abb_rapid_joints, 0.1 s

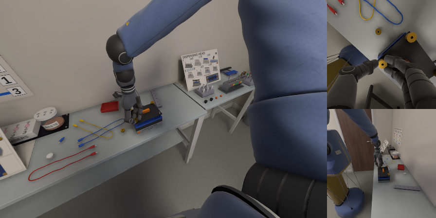R joints 131 23 -128 125 -53 20 -132, 605 -72 125, 0 0 -100, 75 -66 0, 13, tips 0 -19 176, 15 16 178, -15 17 178. Torso joints 618. Base. Camera 133 -37 591, 69 -29 -66, -39 -92 0
MoveAbsJ [131.3,22.7,-127.8,125.3,-53.3,20.3,-132.4], vmax, fine, tool0;
g_MoveTo 13.2;
Set_thumb [0.0,-18.8,176.3];
Set_index [15.2,16.3,177.9];
Set_middle [-15.2,17.4,178.1];
Set_torso [617.7];
Set_base [0.0,0.0,0.0];

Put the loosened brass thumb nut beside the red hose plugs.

MoveAbsJ [131.3,22.7,-127.8,125.3,-53.3,20.3,-132.3], vmax, fine, tool0;
g_MoveTo 0.4;
Set_thumb [0.0,-12.7,173.4];
Set_index [15.2,11.4,176.1];
Set_middle [-15.2,12.3,176.1];
